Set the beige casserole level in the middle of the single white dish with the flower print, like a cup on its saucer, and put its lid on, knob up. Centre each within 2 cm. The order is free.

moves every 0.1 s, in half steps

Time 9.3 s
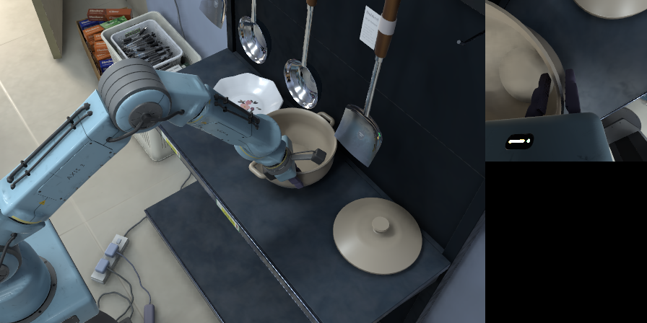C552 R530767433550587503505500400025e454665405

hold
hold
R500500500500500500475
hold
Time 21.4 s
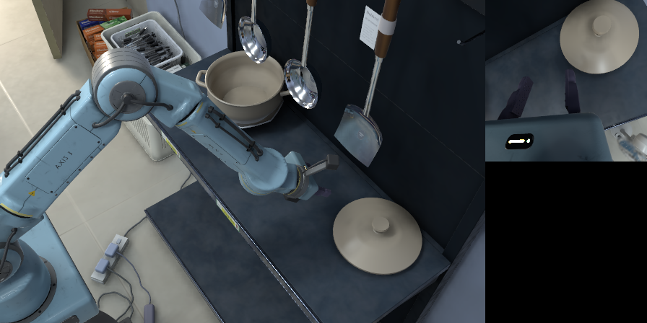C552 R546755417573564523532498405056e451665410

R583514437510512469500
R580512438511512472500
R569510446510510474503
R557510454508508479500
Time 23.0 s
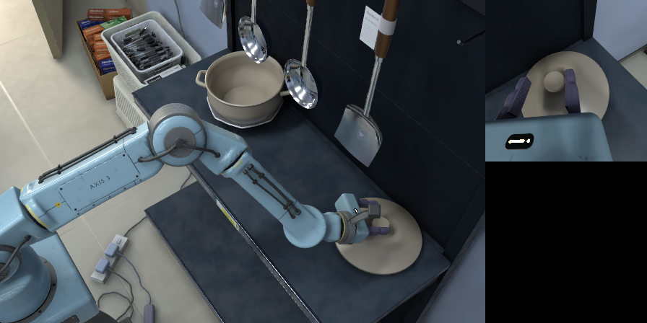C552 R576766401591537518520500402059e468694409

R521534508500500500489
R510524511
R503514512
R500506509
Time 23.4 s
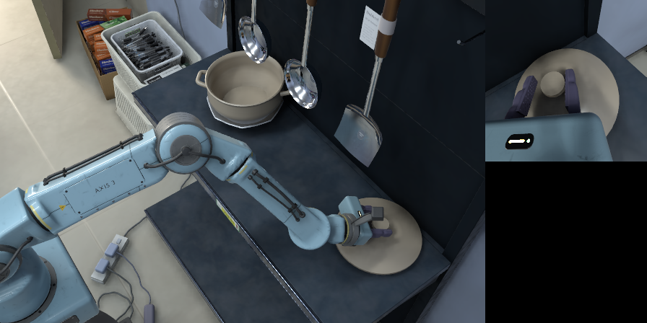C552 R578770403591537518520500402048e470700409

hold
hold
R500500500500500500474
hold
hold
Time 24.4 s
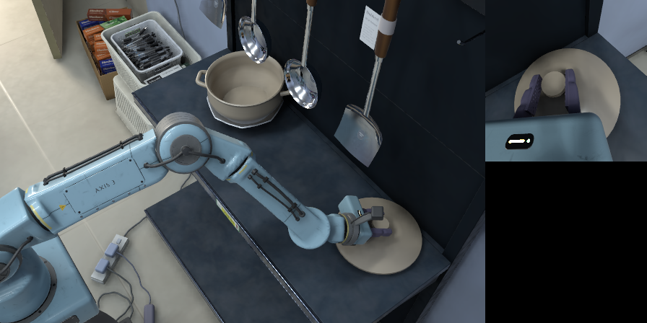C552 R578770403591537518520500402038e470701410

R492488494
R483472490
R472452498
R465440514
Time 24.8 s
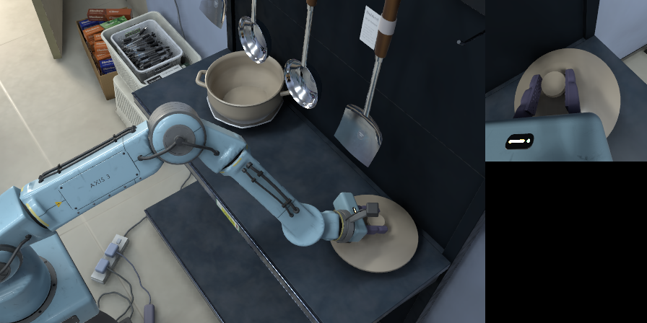C552 R573764402591538518520499402038e467694410

R459434536
R457428555e452432533
R453428566
R452428570
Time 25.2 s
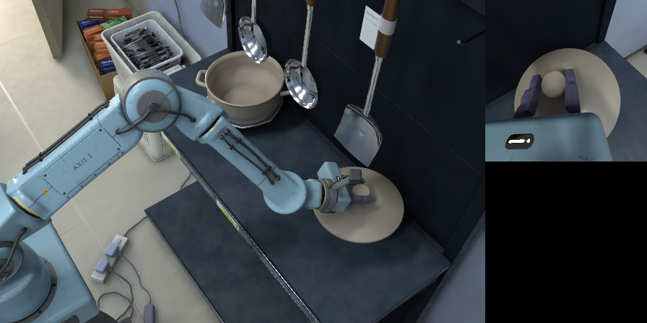C552 R565751412591538518520500402038e457680417

R450434574500498500500
R448444577
R444454582
R442464586
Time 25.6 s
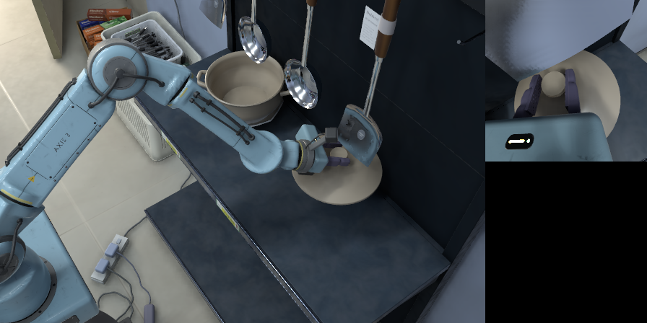C552 R553739428591538519521499402038e443670427

R441474587e432484550
R441482589
R441490589501498498500
R441496589
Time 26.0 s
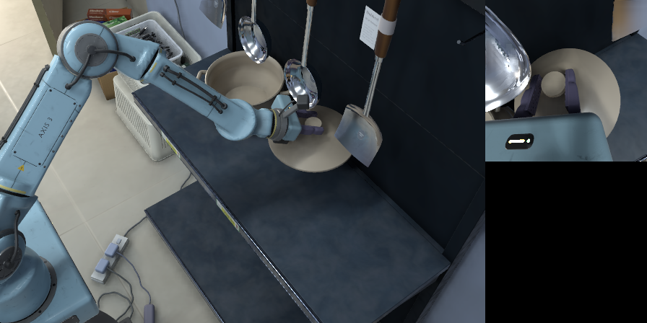C552 R539735450591537520522499402038e428669438

R441498589
R440500591
R441500589
R441500589
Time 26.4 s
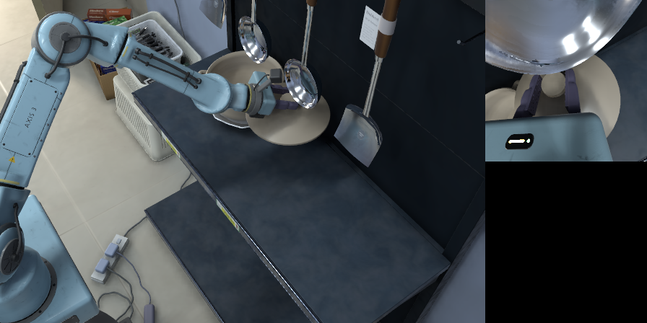C552 R526736469591537520522499402038e412675450

R442500586
R446500578500498500500
R454500565
R465498552
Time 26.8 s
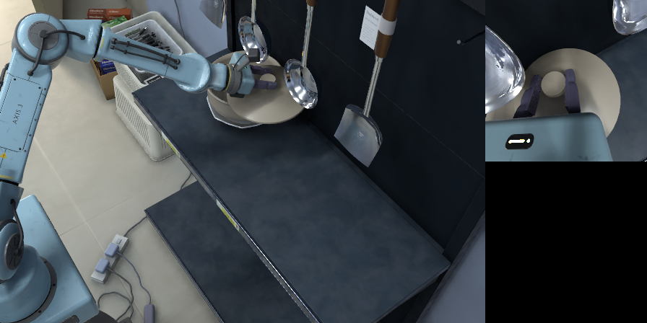C552 R515736485590538520522499403038e398682458

R476500537
R484498524503500499500
R493500510
R496498503
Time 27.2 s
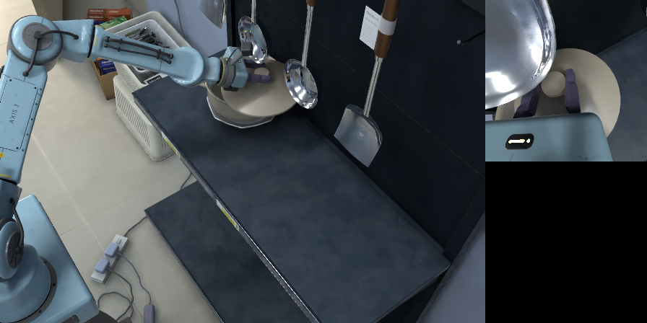C552 R512736489590537521522500403038e393685460

hold
hold
R493498510
R484498521
R473500534499500497500
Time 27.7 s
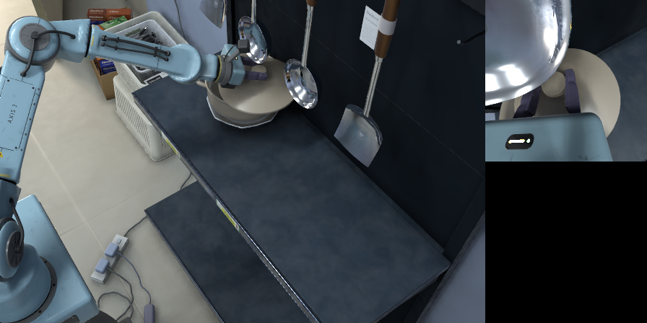C552 R510736492591537521522500403038e392686461

R469500543
R465500547499500497500
R466500544
R472504536
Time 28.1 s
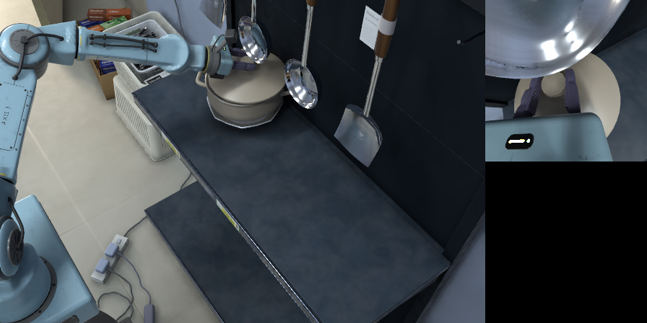C552 R503737502591536520522499402038e384693464

R480508528499498497500
R489516515
R496520505500500500500
R500518500
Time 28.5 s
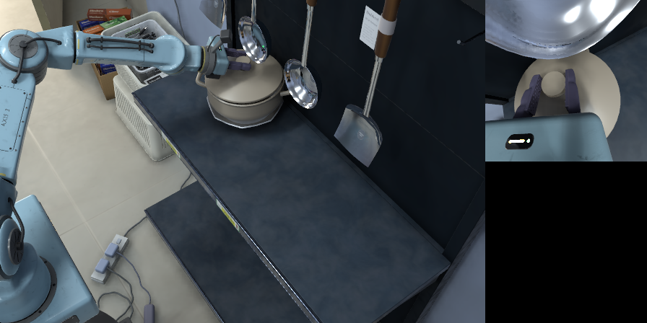C552 R501741504591536520522498403038e381699466

R500512500
R500506500
hold
hold
R502504496497500501513
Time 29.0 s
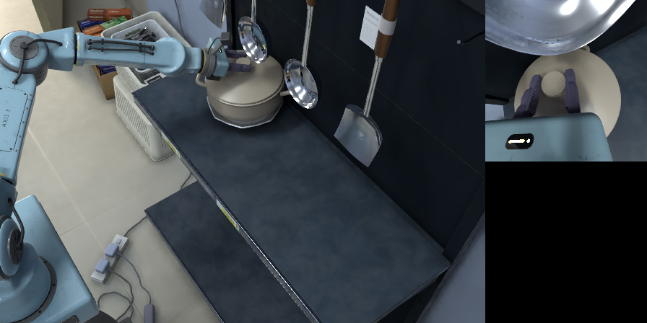C552 R501741505591535521522499403038e382700466

R499504493497500501521
R491494491
R478482490498500499513
R462474487
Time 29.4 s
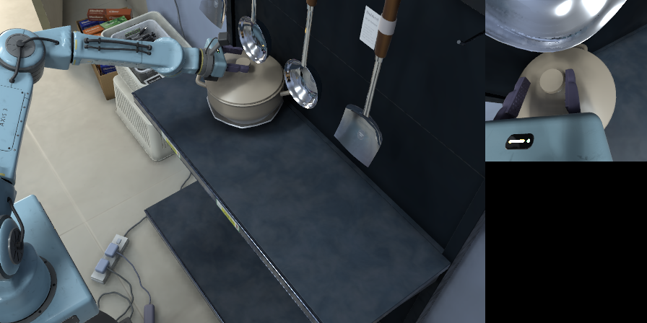C552 R499740503591536521523498403063e379697465

R449472487500500500504
R433466488
R422464488
R422464488
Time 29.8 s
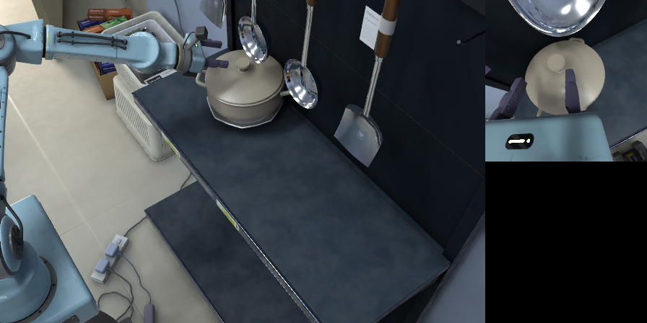C552 R485733500591536521523498403067e365690462

R430466489500502500504
R443472491
R452478493
R468484494
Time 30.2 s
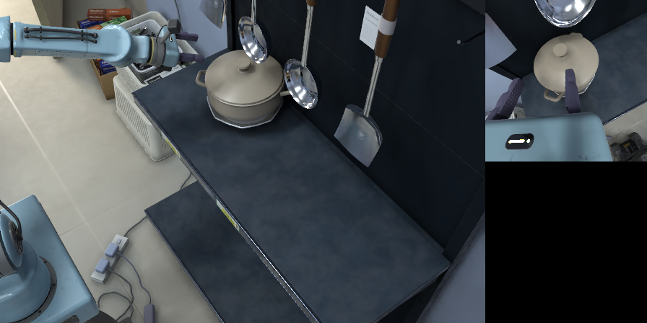C552 R472727498591536520522498403071e353686458

R479490497
R492496498
hold
hold
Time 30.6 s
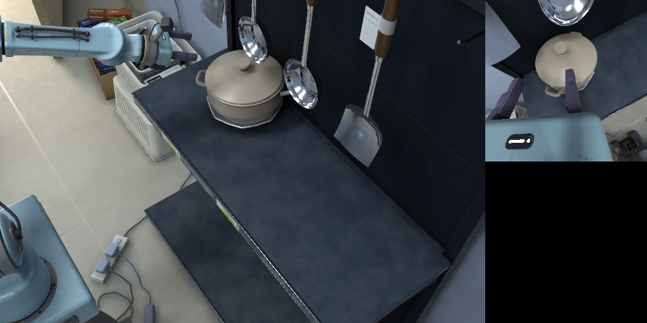C552 R469726497591536520522498403071e350686456

hold
hold
hold
hold
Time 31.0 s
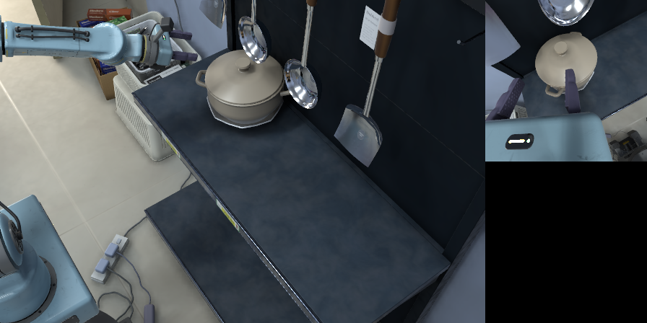C552 R469726497591536520522498403071e350686457

hold
hold
hold
hold
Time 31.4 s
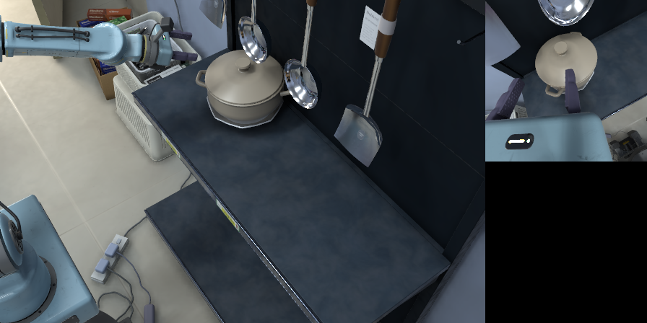C552 R469726497591536520522498403071e350686457

done
